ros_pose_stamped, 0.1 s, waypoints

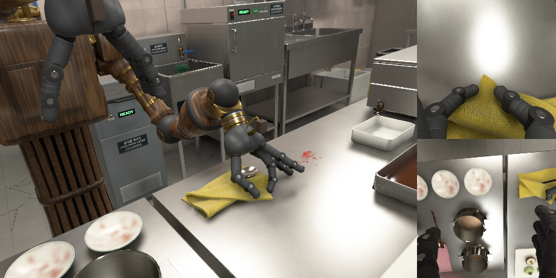R 687 15 283, 0 0 -100, 0 100 0, 126, tips 0 -75 145, 23 74 147, 0 74 147, -23 74 147. L 727 289 17, 64 -10 -76, -14 -99 1, 20, tips 0 19 145, 23 -100 132, 0 -18 146, -23 -102 129. Camera 1098 -93 389, -75 51 -42, 59 80 -8
right_pose: {position: {x: 0.6871, y: 0.0149, z: 0.2826}, orientation: {x: -0.001, y: 1.000, z: 0.000, w: 0.000}}
right_gripper: {position: 0.1261}
right_thumb: {thumb_x: 0.0000, thumb_y: -0.0753, thumb_z: 0.1451}
right_index: {index_x: 0.0230, index_y: 0.0736, index_z: 0.1467}
right_middle: {middle_x: 0.0000, middle_y: 0.0736, middle_z: 0.1467}
right_ring: {ring_x: -0.0230, ring_y: 0.0736, ring_z: 0.1467}
left_pose: {position: {x: 0.7266, y: 0.2890, z: 0.0170}, orientation: {x: 0.936, y: -0.065, z: 0.344, w: 0.029}}
left_gripper: {position: 0.0200}
left_thumb: {thumb_x: 0.0000, thumb_y: 0.0195, thumb_z: 0.1446}
left_index: {index_x: 0.0230, index_y: -0.0999, index_z: 0.1316}
left_middle: {middle_x: 0.0000, middle_y: -0.0182, middle_z: 0.1463}
left_ring: {ring_x: -0.0230, ring_y: -0.1022, ring_z: 0.1288}

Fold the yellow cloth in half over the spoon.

right_pose: {position: {x: 0.6887, y: 0.0167, z: 0.2822}, orientation: {x: -0.001, y: 1.000, z: 0.000, w: 0.000}}
left_pose: {position: {x: 0.7275, y: 0.2909, z: 0.0134}, orientation: {x: 0.937, y: -0.068, z: 0.343, w: 0.028}}
left_gripper: {position: 0.0082}
left_thumb: {thumb_x: 0.0000, thumb_y: 0.0132, thumb_z: 0.1446}
left_index: {index_x: 0.0230, index_y: -0.1024, index_z: 0.1294}
left_middle: {middle_x: 0.0000, middle_y: -0.0120, middle_z: 0.1463}
left_ring: {ring_x: -0.0230, ring_y: -0.1023, ring_z: 0.1287}
